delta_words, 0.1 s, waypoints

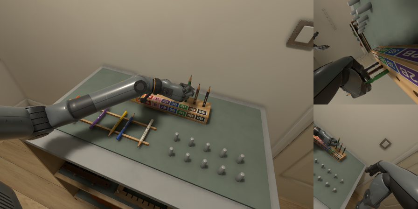R 347 230 168, 0 100 0, 33 0 94, 96, tips 17 -13 122, 29 106 123, 6 107 125, -18 107 121. L 152 432 557, 71 20 67, -68 -2 73, 6, tips 17 -35 123, 24 -57 125, 6 -57 124, -14 -43 56. Base. Camera 562, 3 69 73, 100 -4 0

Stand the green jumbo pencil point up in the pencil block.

R right 0 L left 1 down 8 close 6t501490497i499506498m500504498r500500500 B500500500
